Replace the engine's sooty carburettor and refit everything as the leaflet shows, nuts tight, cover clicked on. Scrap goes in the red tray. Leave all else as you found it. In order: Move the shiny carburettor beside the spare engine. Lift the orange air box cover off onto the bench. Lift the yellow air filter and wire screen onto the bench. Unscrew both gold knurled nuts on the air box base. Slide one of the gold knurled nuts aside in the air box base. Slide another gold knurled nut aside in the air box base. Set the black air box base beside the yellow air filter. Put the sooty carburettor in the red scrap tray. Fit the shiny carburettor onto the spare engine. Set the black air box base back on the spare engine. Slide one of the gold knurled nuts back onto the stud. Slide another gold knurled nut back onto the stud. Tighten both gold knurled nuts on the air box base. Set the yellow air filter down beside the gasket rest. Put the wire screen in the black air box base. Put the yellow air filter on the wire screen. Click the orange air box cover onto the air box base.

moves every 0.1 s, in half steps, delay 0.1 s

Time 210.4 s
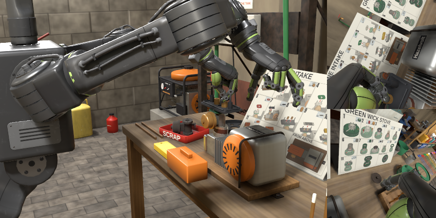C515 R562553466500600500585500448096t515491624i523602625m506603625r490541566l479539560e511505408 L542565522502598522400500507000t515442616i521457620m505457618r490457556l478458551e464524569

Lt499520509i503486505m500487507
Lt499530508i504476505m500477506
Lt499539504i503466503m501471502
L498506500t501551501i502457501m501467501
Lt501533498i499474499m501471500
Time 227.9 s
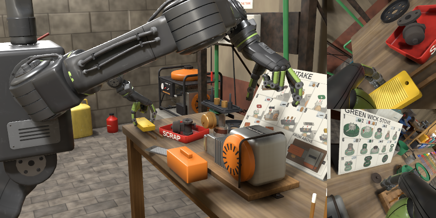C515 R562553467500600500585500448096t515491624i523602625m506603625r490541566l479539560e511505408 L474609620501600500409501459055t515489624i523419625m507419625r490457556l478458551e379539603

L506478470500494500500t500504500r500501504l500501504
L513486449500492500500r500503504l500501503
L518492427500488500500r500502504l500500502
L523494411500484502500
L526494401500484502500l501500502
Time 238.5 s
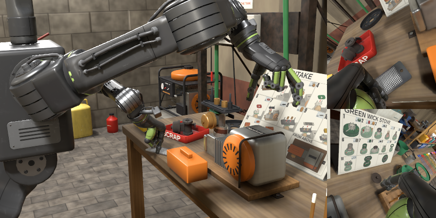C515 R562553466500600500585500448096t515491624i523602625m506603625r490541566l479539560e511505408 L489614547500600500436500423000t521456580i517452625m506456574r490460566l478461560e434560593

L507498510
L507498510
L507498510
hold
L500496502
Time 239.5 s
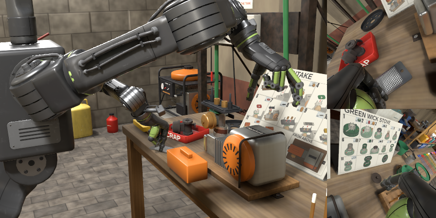C515 R562553466500600500585500448096t515491624i523602625m506603625r490541566l479539560e511505408 L492614550500600500436500423000t521456580i517452625m506456574r490460566l478461560e433559594

L506470508
L507464512e502476506
L509462513e504474506
L509466511
L506470508
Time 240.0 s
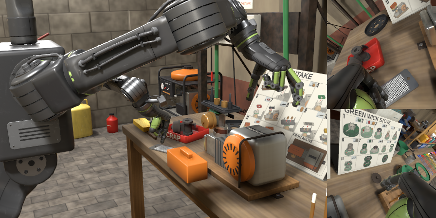C515 R562553466500600500585500448096t515491624i523602625m506603625r490541566l479539560e511505408 L494606552500600500436500423000t521456580i517452625m506456574r490460566l478461560e433554595

L502482506
hold
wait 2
Lt500500502i500497501
Lt499502518i498483504
Lt497519538i498463503
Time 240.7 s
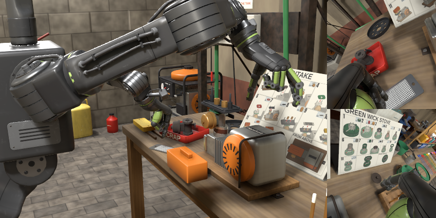C515 R562553466500600500585500448096t515491624i523603625m506603625r490541566l479539560e511506408 L495602554500600500436500423000t521456581i517452625m506456574r490460566l478461560e433552596

Lt495542540i498451499
Lt495552524i499458495l501500500
Li500474495
Lt499519499
Lt500507499
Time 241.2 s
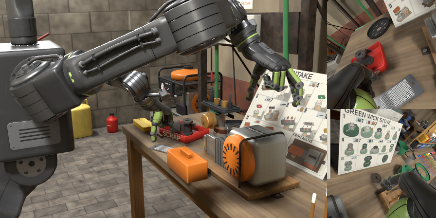C515 R562553466500600500585500448096t515491624i523602625m506603625r490541566l479539560e511506408 L495602554500600500436500423063t515505624i515398625m506456574r490460566l478461560e433552596

hold
hold
Lt500499500i500503501
L500500500t500488501i500517500
L500504500t500484500
L500506500t500486497i500513495
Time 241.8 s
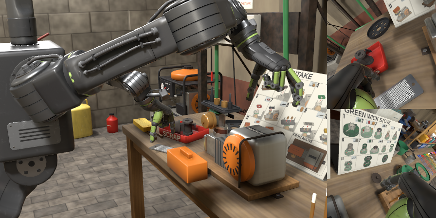C515 R562553466500600500585500448096t515491624i523602625m506603625r490541566l479539560e511506408 L495603554500600500436500423059t515505624i515406625m506456574r490460566l479461560e433552596

L502506502t500489491i500506493
L502508502t500491488i500505493
L502508502500498500500t499497495i500504493
L502508500t499497493i500504492
L502510500t500496498i500503499m500500499
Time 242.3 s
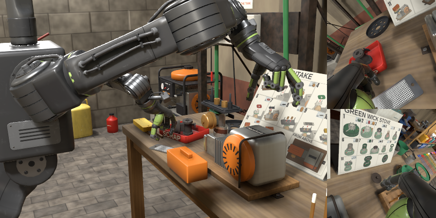C515 R562553466500600500585500448096t515491624i523602625m506603625r490541566l479539560e511506408 L496605554500600500437500422037t515489614i515418615m506456574r490460566l479461560e433554595

L502510502t500498495i500501497m500500499
L502508502t500496499i500503500r500500499l500500499
L502508502t500493499i501508498m500500497r500500497l501500497
L500508502t500501500i500499499m500500501r500500501l501500500
L500506502t500503499r500500501l500500501
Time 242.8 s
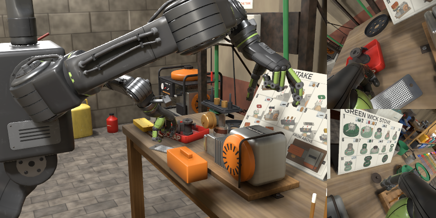C515 R562553466500600500585500448096t515491624i523602625m506603625r490541566l479539560e511506408 L497608555500600500437500422027t515482610i516425611m506456572r490460564l479461558e433555595

L500506502m500500502
L500506500
L502504500500498500500
L502502500
L500502500500500500500
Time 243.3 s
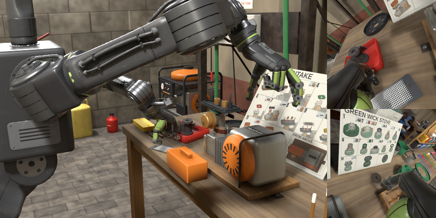C515 R562553466500600500585500448096t515491624i523603625m506603625r490541566l479539560e511506408 L497610556500600500438500422033t515486609i515420610m506456574r490460566l478461559e433556595

hold
hold
hold
L498508500
L498520500
L500526502
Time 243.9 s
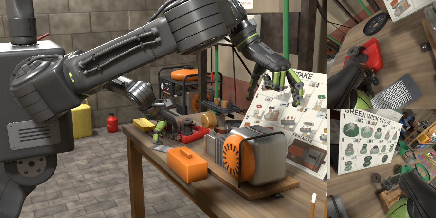C515 R562553466500600500585500448096t515491624i523602625m506603625r490541566l479539560e511506408 L498611556500600500437500422033t515486609i515420610m506456574r490460566l478461560e433557595

L500524502
L498514500
hold
hold
hold
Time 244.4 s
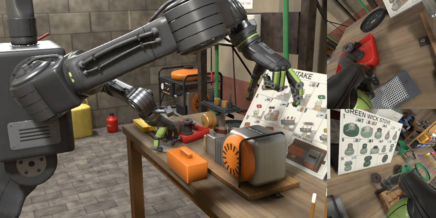C515 R562553466500600500585500448096t515491624i523602625m506603625r490541566l479539560e511506408 L498617556500600500437500422033t515486609i515420610m506456574r490460566l478461560e432559594

Le504492500
L500500500
L500502498
L498502498
L498502500
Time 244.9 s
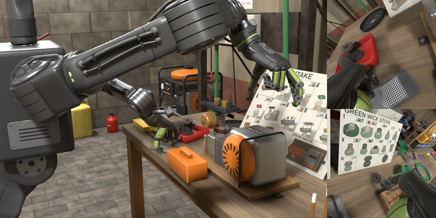C515 R562553466500600500585500448096t515491624i523602625m506603625r490541566l479539560e511505408 L498617556500600500437500422033t515486609i515420610m506456574r490460566l478461560e433558594

L498502500
L498502500
L500502498
L498502498
L498498500
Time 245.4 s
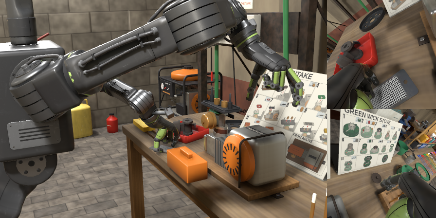C515 R562553466500600500585500448096t515491624i523602625m506603625r490541566l479539560e511505408 L498618556500600500438500422033t515486609i515420610m506456574r490460566l478461560e433559594

L498498500
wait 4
L498502498
L498504498
hold
hold
hold
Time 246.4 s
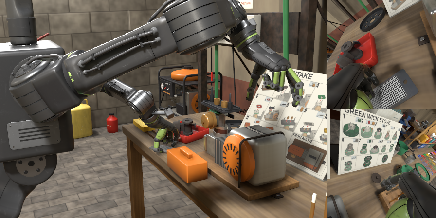C515 R562553466500600500585500448096t515491624i523602625m506603625r490541566l479539560e511505408 L498618556500600500438500422033t515486609i515420610m506456574r490460566l478461560e433559594

Lt500498500i500502500
Lt501496499i501504499m500500497r500499498l501499498
Lr500500497
Lm500500497r500500497l501500497
Lm500500497r500500497l500500498
Lt500497500m500500497r500500497l500500498
Lm500500497l500500498
Lm500500497r500499498l500499498
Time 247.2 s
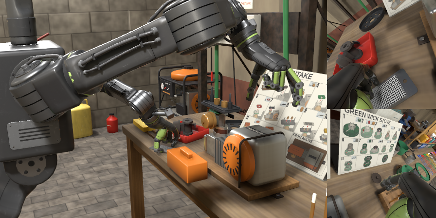C515 R562553466500600500585500448096t515491624i523602625m506603625r490541566l479539560e511505408 L498618556500600500438500422030t515484608i516422609m506456569r490460561l479460556e433559594

L498502500
L498498500
L498490500
L498484500
L498480500
L498480500
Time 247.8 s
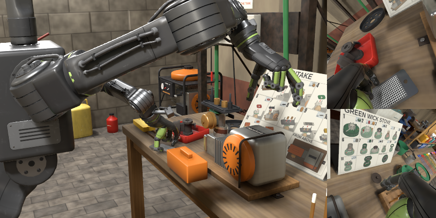C515 R562553466500600500585500448096t515491624i523602625m506603625r490541566l479539560e511505408 L498617556500600500437500422030t515484608i516422609m506456566r490459560l478459554e433558594

L498480500
L498480498
L498480498
L500486500
L500492500
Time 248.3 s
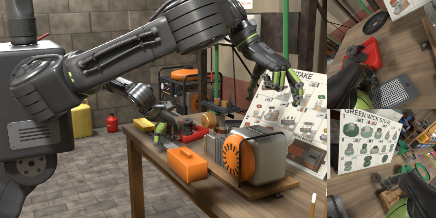C515 R562553466500600500585500448096t515491624i523602625m506603625r490541566l479539560e511505408 L498612556500600500437500422030t515484608i516422609m506456566r490459560l478459554e433557595

hold
hold
L498498500
L498502500
L498508500
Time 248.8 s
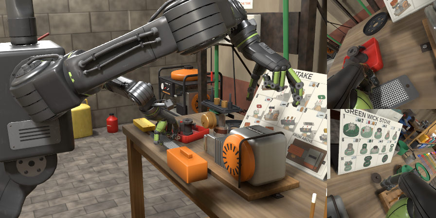C515 R562553466500600500585500448096t515491624i523602625m506603625r490541566l479539560e511505408 L498611556500600500437500422030t515484608i516422609m506456566r490459560l478459554e433556595

L498512500
L498514500
L498514498
L498512498
L498512500
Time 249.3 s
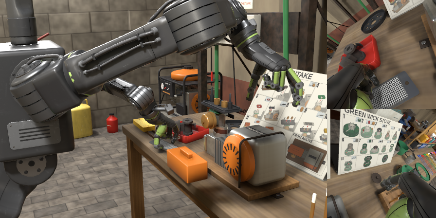C515 R562553466500600500585500448096t515491624i523602625m506603625r490541566l479539560e511505408 L498615556500600500437499422030t515484608i516422609m506456566r490459560l478459554e433558594

L498514500
L498510498
L498504498
Lt501498499i500503499r500499499
hold
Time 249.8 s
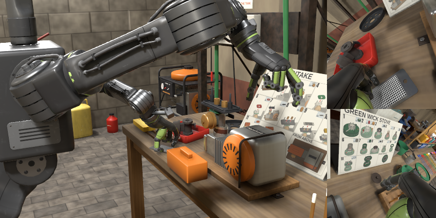C515 R562553466500600500585500448096t515491624i523602625m506603625r490541566l479539560e511505408 L498618556500600500437500422030t515484608i516422609m506456566r490459560l478459554e432560594

hold
L498496500t500499500i500501500
Li500500501r500501500
Lt499502504i500497504
hold
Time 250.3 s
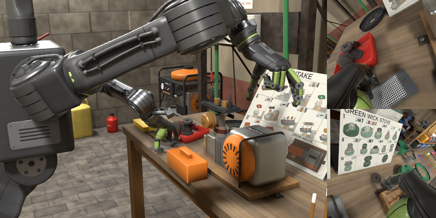C515 R562553466500600500585500448096t515491624i523602625m506603625r490541566l479539560e511505408 L498618556500600500437500422030t516484608i516422609m506456566r490459559l478459554e432560594

L502496496m500500501r500500501l500500501
L506498494
L504504494
L500508498
Le504498498
